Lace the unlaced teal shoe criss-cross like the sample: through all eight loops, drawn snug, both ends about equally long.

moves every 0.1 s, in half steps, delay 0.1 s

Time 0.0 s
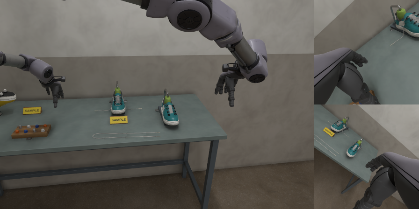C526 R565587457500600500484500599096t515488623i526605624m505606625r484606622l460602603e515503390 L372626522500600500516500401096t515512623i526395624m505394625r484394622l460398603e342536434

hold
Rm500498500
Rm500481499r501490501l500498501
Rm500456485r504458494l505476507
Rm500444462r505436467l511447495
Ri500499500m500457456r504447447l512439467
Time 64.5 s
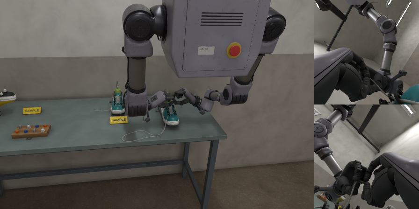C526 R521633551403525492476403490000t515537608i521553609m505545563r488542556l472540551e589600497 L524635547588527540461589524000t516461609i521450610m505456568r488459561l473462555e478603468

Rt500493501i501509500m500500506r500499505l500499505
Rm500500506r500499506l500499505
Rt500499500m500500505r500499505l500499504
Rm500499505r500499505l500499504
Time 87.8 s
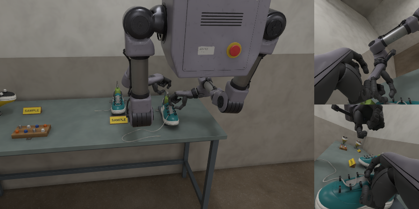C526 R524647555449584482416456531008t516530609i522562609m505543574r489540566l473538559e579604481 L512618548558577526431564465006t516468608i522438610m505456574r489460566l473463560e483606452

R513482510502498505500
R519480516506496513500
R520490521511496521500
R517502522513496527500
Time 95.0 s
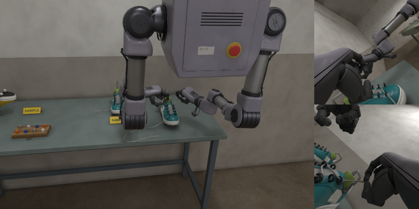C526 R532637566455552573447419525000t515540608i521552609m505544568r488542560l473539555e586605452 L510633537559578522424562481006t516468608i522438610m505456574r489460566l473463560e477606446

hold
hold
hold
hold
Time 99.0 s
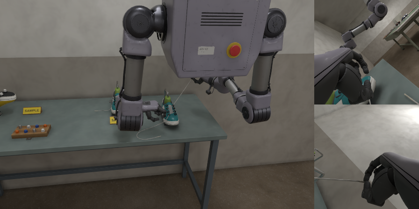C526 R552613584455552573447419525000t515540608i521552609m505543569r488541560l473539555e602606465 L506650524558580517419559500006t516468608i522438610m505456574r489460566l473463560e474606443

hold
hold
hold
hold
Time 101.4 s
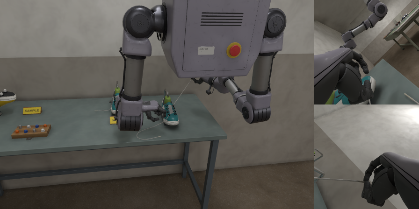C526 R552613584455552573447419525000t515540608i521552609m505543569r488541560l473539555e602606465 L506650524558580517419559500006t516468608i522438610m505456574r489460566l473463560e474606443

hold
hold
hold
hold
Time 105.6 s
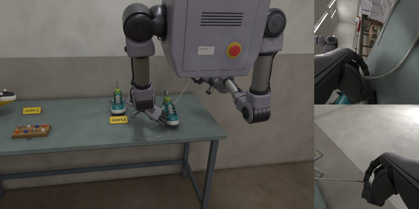C526 R552613584455552573447419525000t515540608i521552609m505544567r488541559l473539554e602606465 L511666536566572524447521582000t516466609i521446610m505456574r489460566l473463560e485600477

Rt501502500i500495497r500501500l500499500 Lt500496500
Rm500499501r500499501l500500501 Lt500496500
Lt500496500
Lt500495500
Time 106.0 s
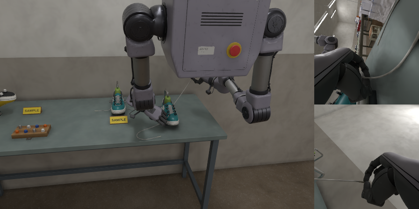C526 R552613584455552573447419525000t515540608i521552609m505544567r488541559l473539554e602606465 L511666536566572524447521582000t515462609i521450610m505456574r489460566l473463560e485600477

Rt501504499i500494496m500500501r500500501 Lt500499499i500501499
Lt501498498i500503498m500500498r500500499l500500499
Rt501505498i499493495m500500499r500501500 Lt501498498m500500497r500500497l500500498
Lm500500497l500500497
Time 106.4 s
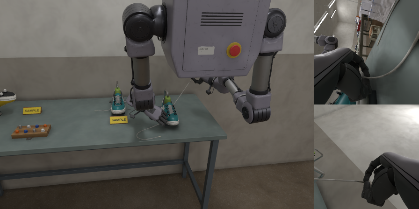C526 R552613584455552573447419525000t515540608i521552610m505544567r488541560l473539554e602606465 L511666536566572524447521582000t516461608i521450609m505456573r489460565l473463559e485600477

Rt501506497i499492493m500501498r500501498l500500499 L503496499498498499500m500500497r500500497
Rt501505498i499493495 L507470494492484499500m500500497r500499498l500500498
Rt501503499i500495496m500501500r500500499 L512442485483470500500r500499498l500499498
Rm500499502r500499501l500500501 L514430480478464496500i500503498m500500498
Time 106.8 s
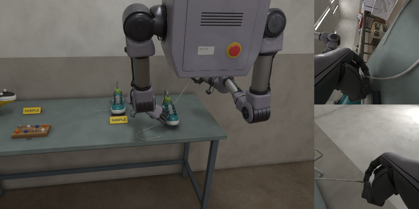C526 R552613585455552573447419525000t515540608i521552609m505545565r488542558l473539553e602606465 L512660535563573527438526574000t516461608i521450609m505456569r489459562l473462556e485603470

L515426482475464492500
L516424487472466489500
L518424488473468487500
Rm500500501r500500502l500499501 L519426490472468485500
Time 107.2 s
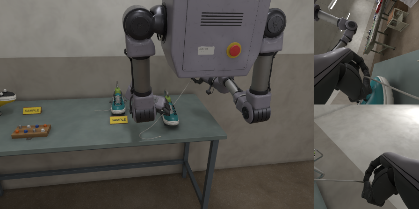C526 R552613585455552573447419525000t515540608i521552609m505543567r488541559l473539554e602606465 L515644532560575528424542550000t516461608i521451609m505456568r489459561l473462555e486605457

L518426492471470482500
L517426494469474479500
L519426497470476478500
L519426497469478475500
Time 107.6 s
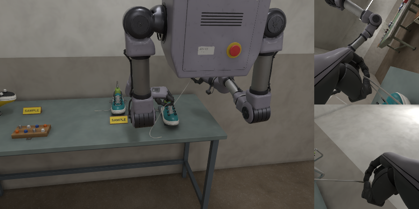C526 R552613584455552573447419525000t515540608i521552609m505543568r488541561l473538555e602606465 L519628530565572524424560524000t516461608i521451609m505456568r489459561l473462555e485606449

L518428498467482474500
L520426499468484472500
L519428501468488472500
L518430498468492472500
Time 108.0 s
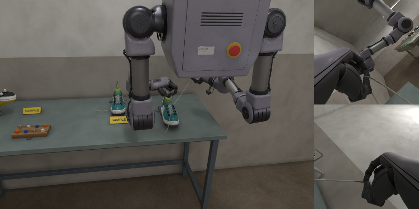C526 R552613584455552573447419525000t515540608i521552609m505543568r488541561l473538555e602606465 L524612530575564516435576499000t516461608i521451609m505456568r489459561l473462555e485606446

L517430500468494472500
L519430501467496470500
L519434501469498470500
L514446501475502475500
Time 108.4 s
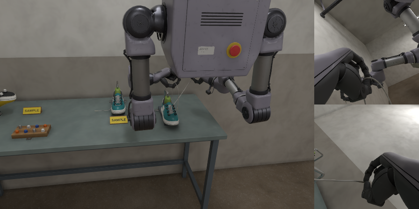C526 R552613584455552573447419525000t515540608i521552609m505543568r488541561l473538555e602606465 L528597529587550505453585477000t516461608i521451609m505456568r489459561l473462555e486606446

L511462500481502482500
L508466501482502485500
L509470499484504485500
L506480500
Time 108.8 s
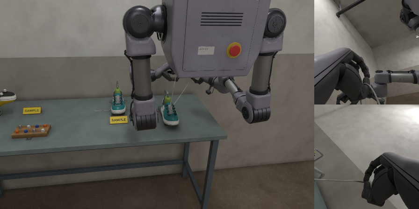C526 R552613584455552573447419525000t515540608i521552609m505543568r488541561l473538555e602606465 L530589529592539497462586467000t516461608i521451609m505456568r489459561l473462555e488606447

hold
hold
hold
hold
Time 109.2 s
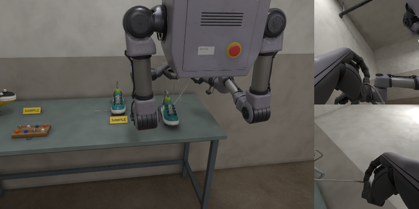C526 R552613584455552573447419525000t515540608i521552609m505543568r488541561l473538555e602606465 L531588529593538496463587466000t516461608i521451609m505456568r489459561l473462555e489606447

hold
hold
hold
hold
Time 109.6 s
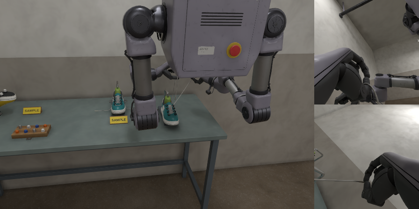C526 R552613584455552573447419525000t515540608i521552609m505543568r488541561l473538555e602606465 L531588529593538496463587466000t516461608i521451609m505456568r489459561l473462555e489606447

hold
hold
hold
hold
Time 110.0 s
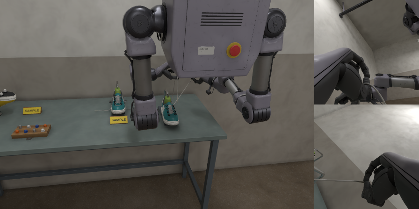C526 R552613584455552573447419525000t515540608i521552609m505543568r488541561l473538555e602606465 L531588529592538496463587466000t516461608i521451609m505456568r489459561l473462555e489606447

hold
R500506500497500501500
R501532496488502504500
R506562491476502506500
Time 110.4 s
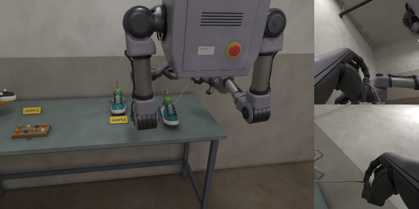C526 R552615584455554571448419529000t515540608i521552609m505543568r488541561l473538555e602606465 L531588529592538496463587466000t516461608i521451609m505456568r489459561l473462555e489606447

R507578488471502508500
R506578490470502510500
R506578490468504509500
R506578490469504507500
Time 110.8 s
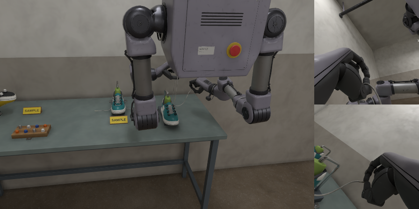C526 R554632582452565559454424547000t515540608i521552609m505543568r488541561l473538555e601606464 L531588529592538496463587466000t516461608i521451609m505456568r489459561l473462555e489606447

R506582490469502507500
R508580490469502507500
R508578490469502507500
R506578490469504507500
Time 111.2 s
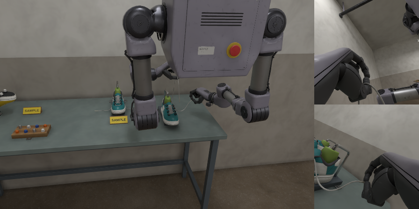C526 R555650579449574544459434564000t515540608i521552609m505543568r488541561l473538555e601606467 L531588529592538496463587466000t516461608i521451609m505456568r489459561l473462555e489606447

R506580490469504507500
R506574491471502508500
R504546495483502504500
hold
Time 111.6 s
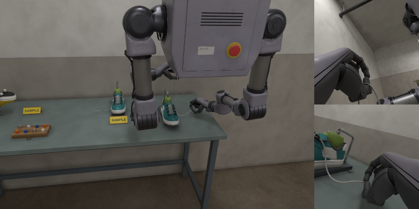C526 R556664577446578531464445576000t515540608i521552609m505543568r488541561l473538555e600605472 L531588529592538496463587466000t516461608i521451609m505456568r489459561l473462555e489606447

R501502498498500499500
hold
hold
hold
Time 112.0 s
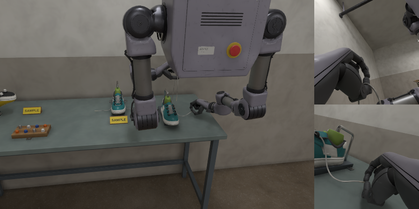C526 R556665576446579530464446576000t515540608i521552609m505543568r488541561l473538555e600605472 L531588529592538496463587466000t516461608i521451609m505456568r489459561l473462555e489606447

hold
hold
hold
Rt501501500i500497499
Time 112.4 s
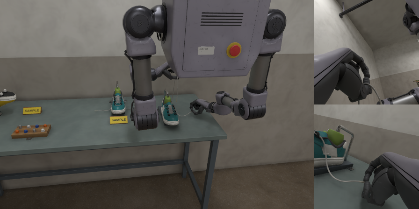C526 R556665576446579530464446576000t515540608i521552609m505543568r488541561l473538555e600605472 L531588529592538496463587466000t516461608i521451609m505456568r489459561l473462555e489606447

Rt500499500i500501500
hold
Rt500499500
Rt500499500i500502500
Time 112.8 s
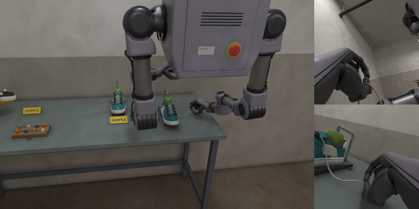C526 R556665576446579530464446576000t515539608i521552609m505543568r488541561l473538555e600605472 L531588529592538496463587466000t516461608i521451609m505456568r489459561l473462555e489606447

Rt500495500i500505500m500500503r500499502l500500502
Rt500492500i501509500m500500504r500499503l500500503
Rt500489501i501511500m500500504r500499504l500500503
Rt500493500m500500503l500500502
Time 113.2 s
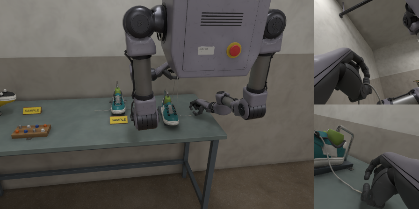C526 R556665576446579530464446576005t515532608i522561609m505543572r489540564l473538558e600605472 L531588529592538496463587466000t516461608i521451609m505456568r489459561l473462555e489606447

Rm500500502
Rr500500501l500500501
hold
R502498501
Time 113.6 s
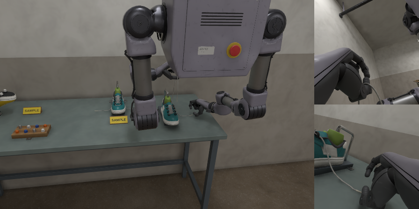C526 R556665576446579530464446576011t515528608i523565610m505543574r489540566l473538559e600605472 L531588529592538496463587466000t516461608i521451609m505456568r489459561l473462555e489606447

R504494500
R497462481491496512500
R482416459476490529500
R468404444463486539500
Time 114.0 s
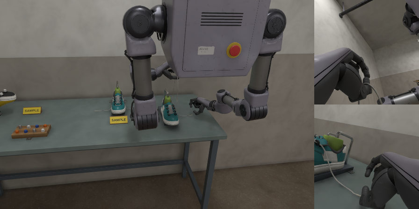C526 R554656572438575522466449579011t515528608i523565610m505543574r489540566l473538559e602606468 L531588529592538496463587466000t516461608i521451609m505456568r489459561l473462555e489606447

R457424445459484540500
R454442448455484538500
R455444446453482537500
R460444443453482533500
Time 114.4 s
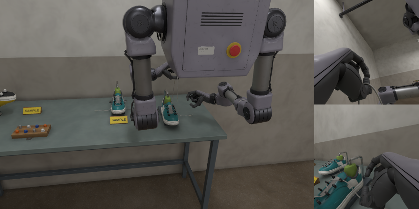C526 R544641559418557492469467589011t515528608i523565610m505543574r489540566l473538559e603605463 L531588529592538496463587466000t516461608i521451609m505456568r489459561l473462555e489606447

R465442441450480530500
R468442438447480524500
R473442438446478522500
R478442436445478519500
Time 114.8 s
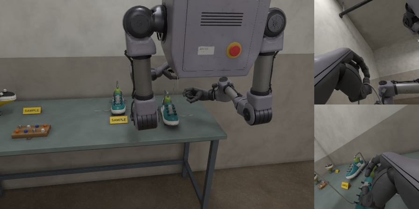C526 R537627545413533463459496591011t515528608i523565610m505543574r489540566l473538559e602605460 L531588529592538496463587466000t516461608i521451609m505456568r489459561l473462555e489606447

R483444433445476515500
R487444430442474510500
R491444430438474504500
R495458447452480501500
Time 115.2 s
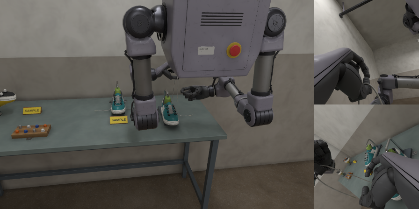C526 R535614529420506440444529578011t515528608i523565610m505543574r489540566l473538559e601605457 L531588529592538496463587466000t516461608i521451609m505456568r489459561l473462555e489606447

R499482476
hold
hold
hold
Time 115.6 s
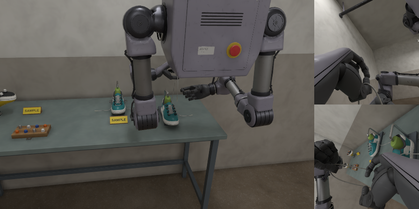C526 R535612526423500437441536572011t515528608i523565610m505543574r489540566l473538559e601605457 L531588529592538496463587466000t516461608i521451609m505456568r489459561l473462555e489606447

R498496499498498499500t500501500
R492480499493492495500t500502500i500499500
R483464500491486490500t501505499i500496499m500500499r500500499l500500499
R478456500488482487500t500501500i500499500m500500501r501500500l500499500
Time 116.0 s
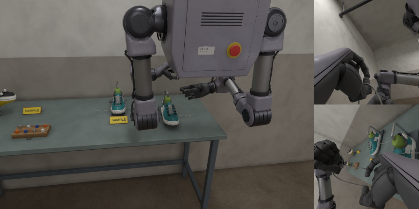C526 R533608525426500433439541568009t515530608i522564609m505543574r489540566l473538559e598606460 L531588529593538496463587466000t516461608i521451609m505456568r489459561l473462555e489606447

R477456498487480489500t501503499i500497499m500500499r500500499
R474464490488484491500t500498501i500501501m500500501r500500501
R472474483492488493500
R479488481
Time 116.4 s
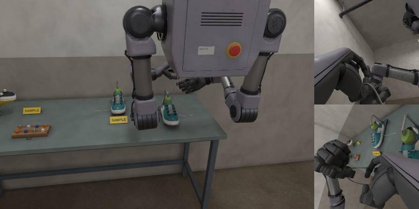C526 R528600523434500425435550557008t516530608i522563610m505543574r489540566l473537559e586606465 L531588529592538496463587466000t516461608i521451609m505456568r489459561l473462555e489606447

R485496488
R494500493 L500500500
R496500494
R499500497
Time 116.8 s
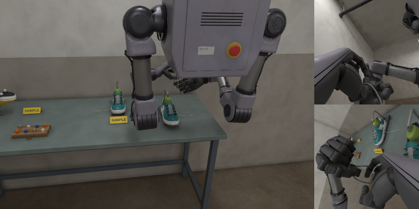C526 R526600521435500424435551556009t516529609i522564610m505543574r489540566l473537559e582605463 L531588529592538496463587466000t516461608i521451609m505456568r489459561l473462555e488606447

hold
hold
hold
hold
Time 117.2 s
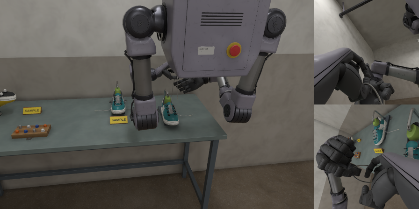C526 R526600521435500424434551556009t516529609i522564610m505543574r489540566l473537559e582605463 L531588529592538496463587466000t516461608i521451609m505456568r489459561l473462555e488606447

hold
Rt500504500i500496500
Rt500506500i500495500
Ri500494500
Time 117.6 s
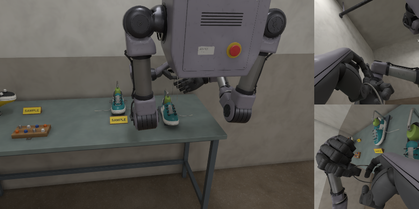C526 R526600521435500424434551556005t516532609i522561610m505543574r489540566l473537559e582605463 L531588529592538496463587466000t516461608i521451609m505456568r489459561l473462555e488606447

Ri500494500
Rt500502500i500494500
Rt500502500i500494500
Rt500503499i500494499
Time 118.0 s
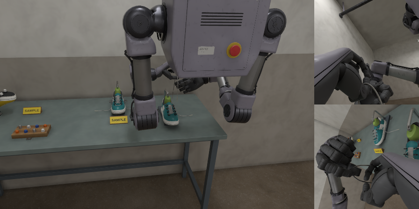C526 R526600521435500424434551556000t516536609i521554610m505543574r489540566l473537559e582605463 L531588529592538496463587466000t516461608i521451609m505456568r489459561l473462555e488606447

Rt500504500i500494499
Rt500504500i500495499
Rt500504500i500499500
Rt500501499
